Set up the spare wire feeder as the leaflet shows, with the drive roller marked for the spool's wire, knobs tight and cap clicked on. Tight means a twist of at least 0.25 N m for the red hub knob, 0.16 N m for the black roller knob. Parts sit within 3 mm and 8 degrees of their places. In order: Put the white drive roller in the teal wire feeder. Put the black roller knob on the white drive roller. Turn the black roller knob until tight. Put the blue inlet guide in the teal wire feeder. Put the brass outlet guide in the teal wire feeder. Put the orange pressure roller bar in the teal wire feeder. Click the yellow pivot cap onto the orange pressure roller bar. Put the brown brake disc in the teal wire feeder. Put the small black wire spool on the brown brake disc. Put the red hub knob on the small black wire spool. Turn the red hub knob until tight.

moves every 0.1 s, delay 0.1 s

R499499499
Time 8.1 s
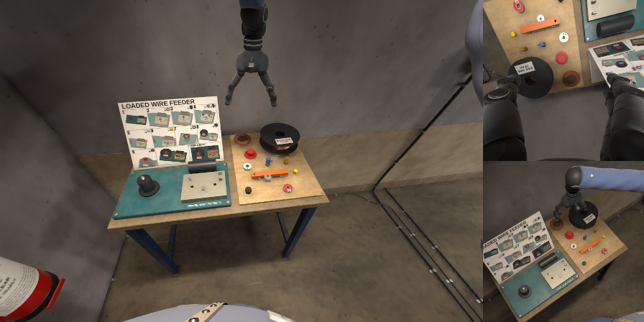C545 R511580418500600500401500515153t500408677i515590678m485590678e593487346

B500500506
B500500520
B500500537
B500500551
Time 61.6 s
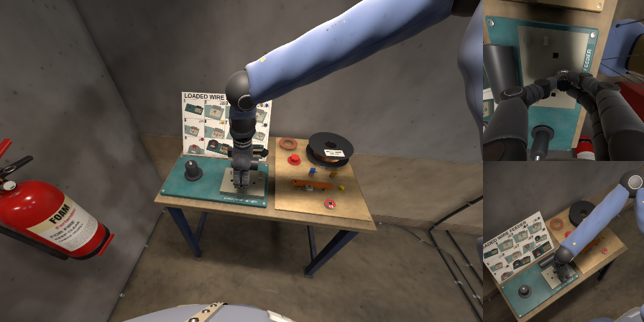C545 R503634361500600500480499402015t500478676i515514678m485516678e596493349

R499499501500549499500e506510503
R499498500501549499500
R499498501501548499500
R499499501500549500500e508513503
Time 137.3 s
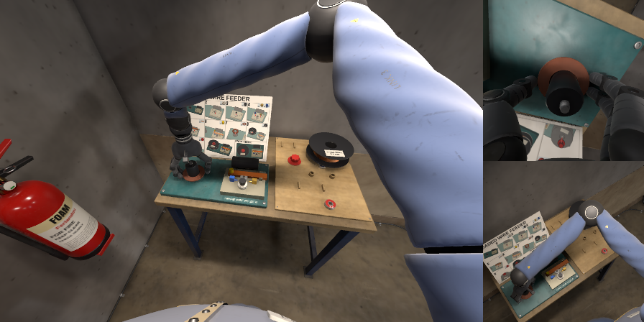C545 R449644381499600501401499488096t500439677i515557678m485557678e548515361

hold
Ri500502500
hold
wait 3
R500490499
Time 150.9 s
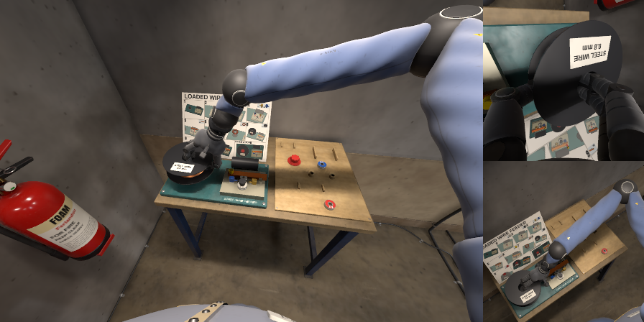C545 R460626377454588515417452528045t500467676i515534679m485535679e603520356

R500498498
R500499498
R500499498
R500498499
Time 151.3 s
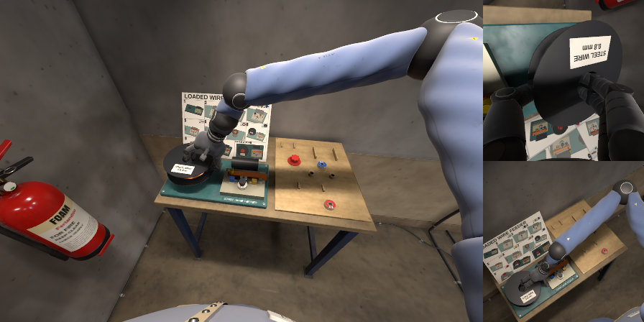C545 R460628377454588515417452528045t500467676i515534679m485535679e603522357

R500498499
R500499499
R500499498
R500499498
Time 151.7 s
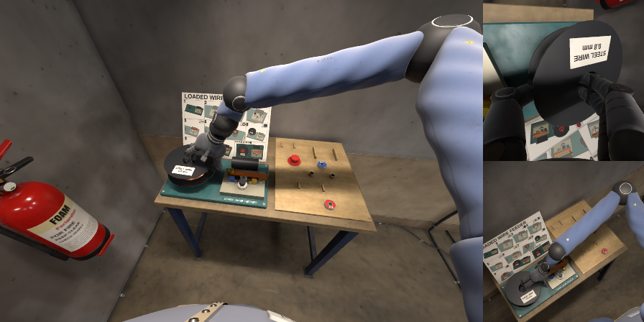C545 R460630377454588515417452528045t500467676i515534679m485535679e603524357

hold
hold
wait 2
Rt500518495i500488496m500488496
Rt500514497i500490497m500490497
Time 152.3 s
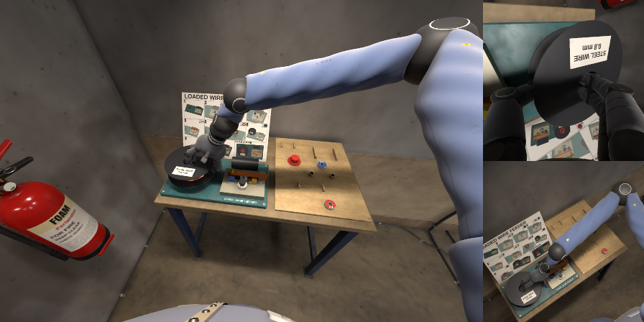C545 R460631377454588515417452528045t500467676i515534679m485535679e603525357

Rt500512497i500492497m500492497
Rt500510498i500494498m500494498
Rt500509498i500495498m500495498
Rt500509498i500495498m500495498
Rt500509498i500497499m500497499
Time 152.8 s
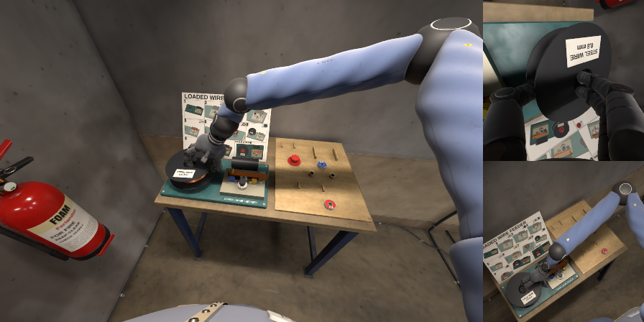C545 R460631377453587516418450527047t500464677i515533678m485534678e603525357

Rm500499500
R497502499499500496500t500506499i500499500
R498502499t500501500
R499500499t500499500i500501500m500501500
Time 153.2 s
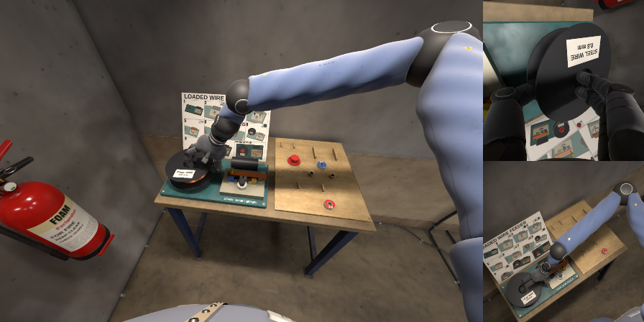C545 R459631377453587516418450527046t500464677i515533677m485533677e604526357

R502499498499500498500t500499500i500502500m500502500
R503497497t500501499i500501500m500501500
R505496497t500501499i500502500m500502500
R505496497t500498499i500506500m500505500e503492497
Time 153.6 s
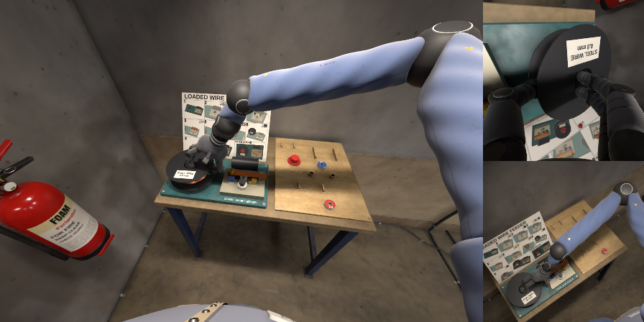C545 R461631377453587515418450527052t500460677i515534678m485535677e604526357

R505496497t500489499i500514500m500514500e504493497
R504497498t500479499i500521500m500521500
Rt500473498i500524500m500525500
R501500499t500481499m500517500
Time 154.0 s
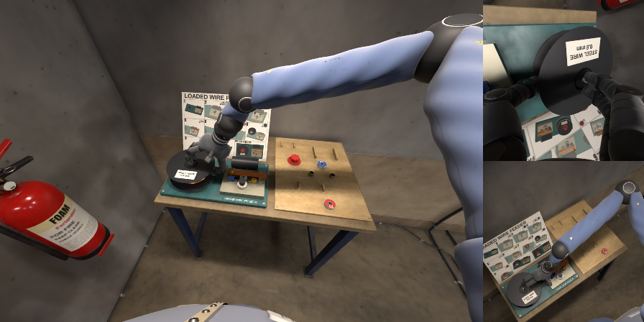C545 R463630376453587515417451528077t500448676i515547678m485547678e606523356

Rt500495500i500510500m500509500
Rt500503501
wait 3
R499500499
hold
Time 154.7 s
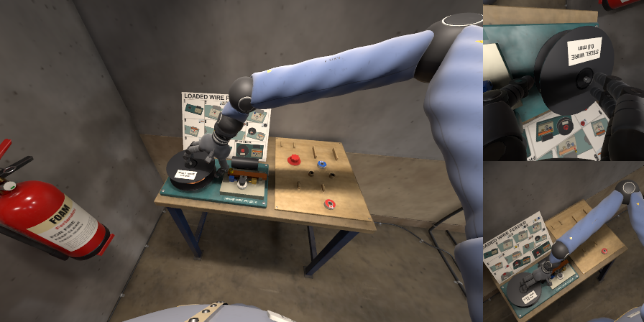C545 R463630376454588515417452528109t500434676i515565678m485564678e606523356

hold
hold
R499489499
R500480499t500501500i500499500
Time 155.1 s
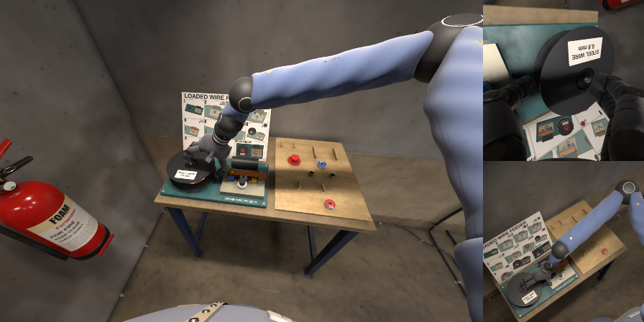C545 R463630376454588515417452528109t500434676i515565678m485564678e606523356

R504473500501498499500
R510473502502494497500t500504500i500496500m500497500e509479491
R528483508506486494500i500498500e516478487
R546494513509477490500i500497500m500496500e525478483
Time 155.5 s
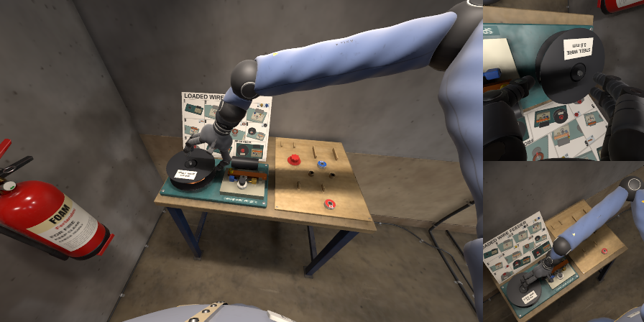C545 R467619377455588514414453521105t500436676i515562678m485563678e608516353

R557501516510471488500t500503500i500495500m500495500e528480481
R560504517510469488500i500495500m500494500e526482481
R559505517509468488500t500503500i500495500m500494500e522482482
R559505517508468488500t500507500i500495500m500494500e518482483
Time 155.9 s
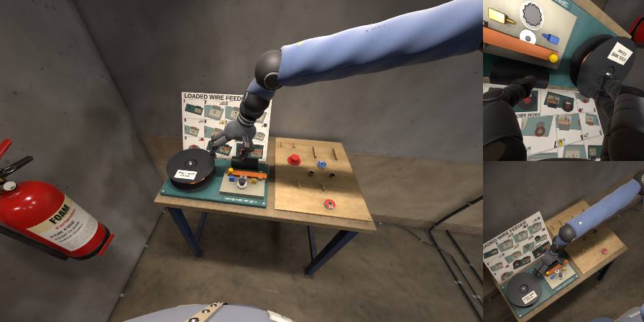C545 R489620383463592512408466482097t500439676i515558678m485558678e619507346

R559505517507468488500t500503500i500495500m500495500e515483484
R560505517507467488500t500506500i500495500m500495500e512483485
R560506517506467488500t500507500i500495500m500495500e509483487
R560506517505467488500i500495500m500495500e506485489
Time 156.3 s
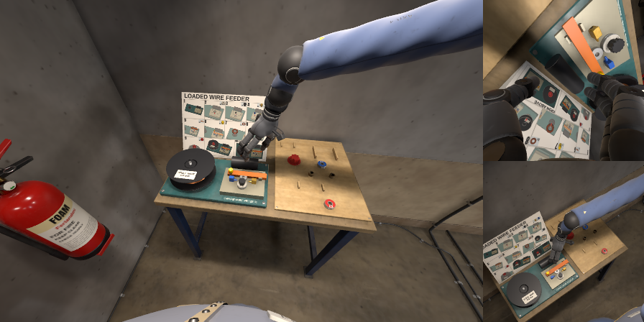C545 R519624392476597507428487432084t500445676i515552678m485551678e627500338

R560506517503467489500t500505500i500495500m500495500e502484490
R560506516502466489500t500505500i500495500m500495500e499484492
R559505517502466490500t500505500i500495500m500495500e497485494
R557508517501467490500t500505500i500495500m500495500e496491498
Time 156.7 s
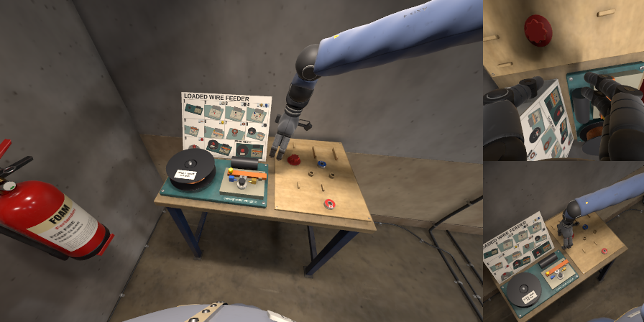C545 R545627399488599502469498405071t500453676i515546678m485545678e629493333

R548515514500470491500t500505500i500495500m500495500e503511504
R537521510500475493500t500505500i500495500m500496500e511531509
R521523505500485495500t500502500i500498500m500499500e513538511
R508520502500494497500t500505500i500496500m500496500e509533510
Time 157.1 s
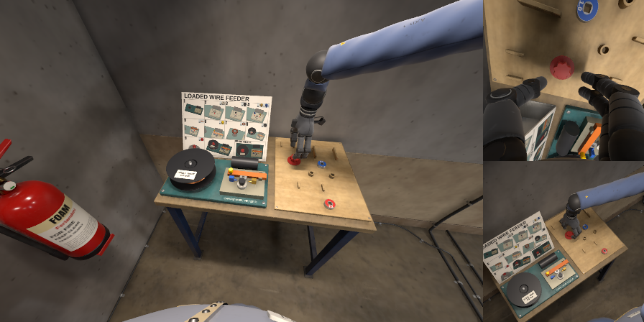C545 R565634404498600499509499400060t500459676i515541678m485540678e632496333

R500513500t500501500i500499500m500499500e503522508
R498505499t500504500i500496500m500496500e501511504
R498501499501500499500t500499500i500499500m500501500e500505502
Ri500501500m500501500
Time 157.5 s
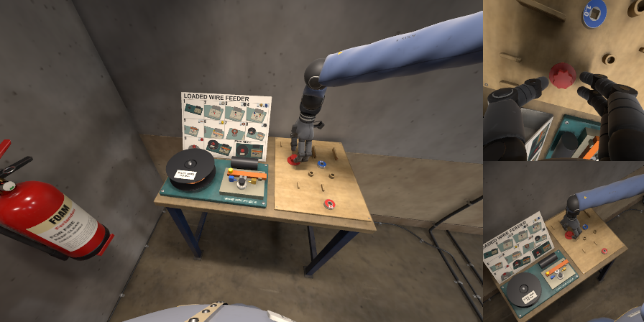C545 R566639404499600499512499401055t500461676i515539678m485538678e635505335

Ri500501500
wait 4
R498498499
hold
hold
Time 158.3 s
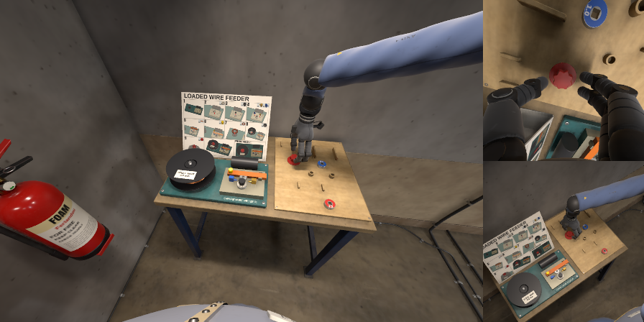C545 R566639405500600499512499401057t500460676i515539678m485539678e634505335

hold
R498507501
R497515501
R498515500
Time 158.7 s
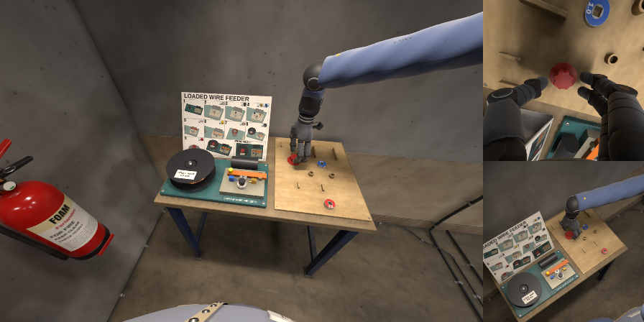C545 R565641405500600499512499401057t500460676i515539678m485539678e634505336

R499509500
R499503499
hold
hold
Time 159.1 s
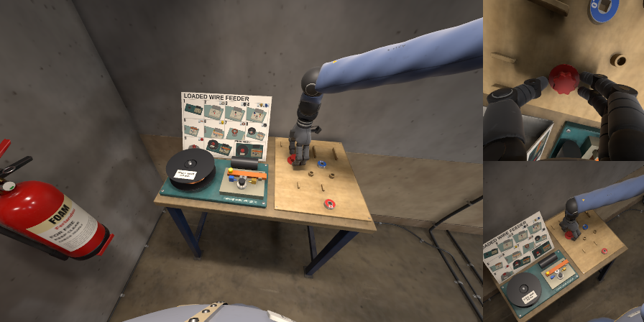C545 R565645405500600499512499401057t500460676i515539678m485539678e634509337

Rt500504500i500496500m500496500
Rt500505500i500495500m500495500
Rt500505500i500495500
Rt500505500i500495500m500495500
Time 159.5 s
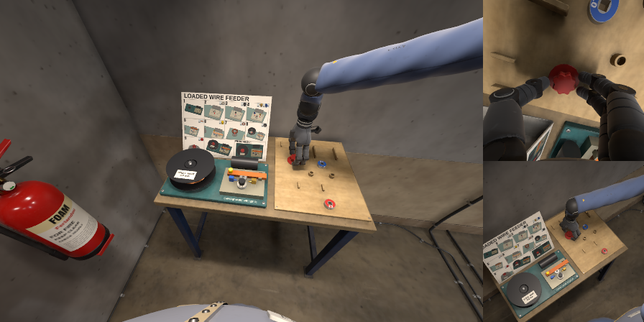C545 R565645405500600499512499401051t500463677i515536678m485536678e634509337

Rt500505500i500495500m500495500
Rt500505500i500495500m500495500
Rt500505500i500495500m500495500
Rt500505500i500495500m500495500
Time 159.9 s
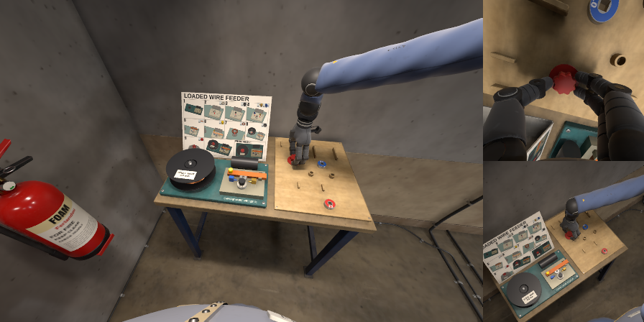C545 R565645405500600499512499401038t500470677i515529678m485530678e634509337

Rt500499500i500500499m500495500
Rt500501500i500499500m500500501
Rt500507498i500495499m500497499
Rt500514496i500490498m500493498
Rm500492497
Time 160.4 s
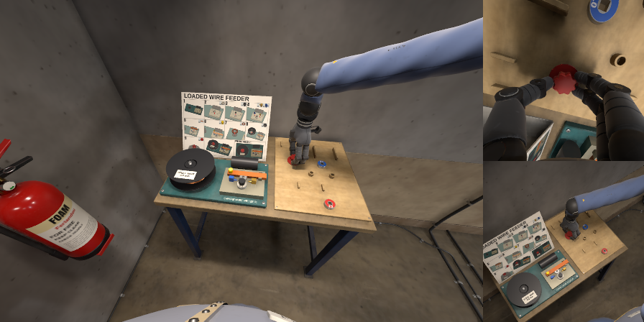C545 R565645405500600499512499401035t500471677i515528678m485527678e634509337

R499497500i500490497m500492497
R499488499501499500500m500491497
R497477499501496500500m500492498
R490463497500487500500
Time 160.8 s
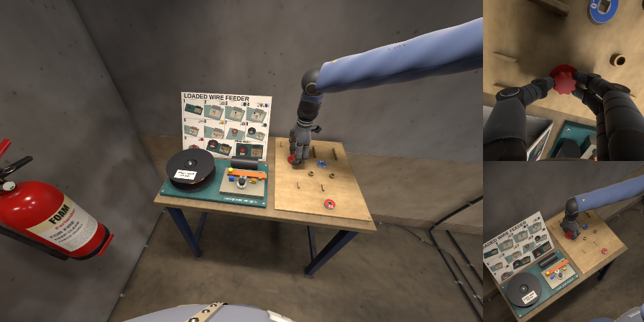C545 R565645405500600499512499401033t500472676i515528678m485526678e634508337

R479456495500478500500e485469496
R464459493500473500500t500512496i500489497m500491497
R451467490500471499500t500514496i500488497m500490497
R444479488499470499500t500516495i500487497m500489497
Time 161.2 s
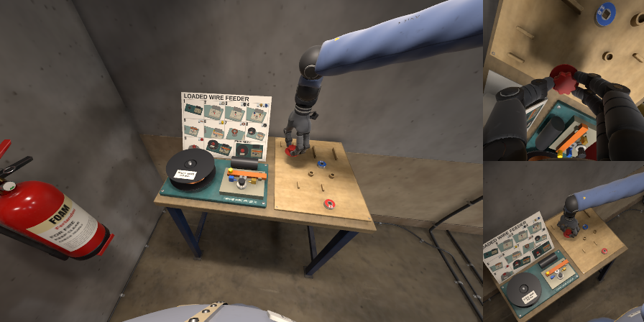C545 R556628404499600501540501408032t500472676i515528678m485526678e629496335

R441488487499470500500e459486515
R440493487500470501500i500487496e458489515
R439493487500470501500e457489514
R439493487500471500500
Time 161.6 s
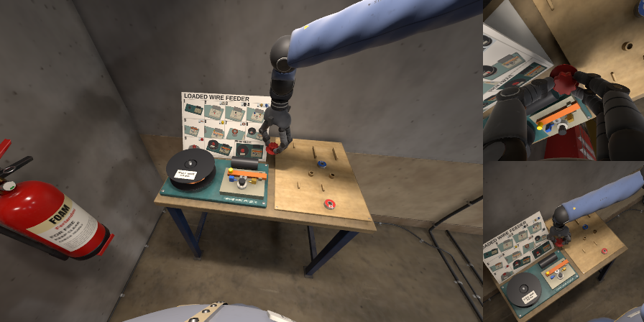C545 R532622399500600500576500435032t500473676i515528678m485526678e612488340

R439494487500471500500
R438494486500470501500
R439494487500470501500e452493508
R440494487500471501500e450492506
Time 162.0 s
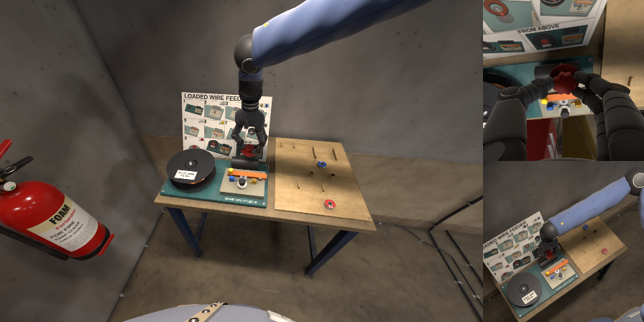C545 R506620393501600500597499474032t500473676i515528678m485526678e591484345

R438494487500471501500e448493504
R438494486500470501500
R439495487500470501500
R440494487500471500500
